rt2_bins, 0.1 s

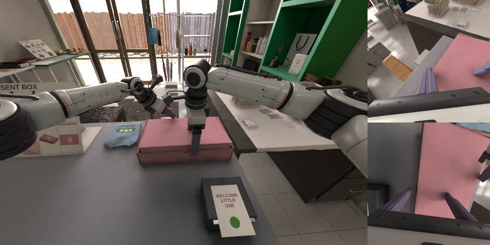R 532 -82 890, 12 0 -99, 99 -4 12, 112. L 713 -10 887, 42 -50 -76, -76 -65 0, 0. Base. Head -6 36. Camera 156 -9 1245, 80 -8 -59, -10 -99 0

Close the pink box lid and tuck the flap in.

0 128 128 127 128 128 128 33 128 128 128 128 128 128 247 128 128 128 128 128
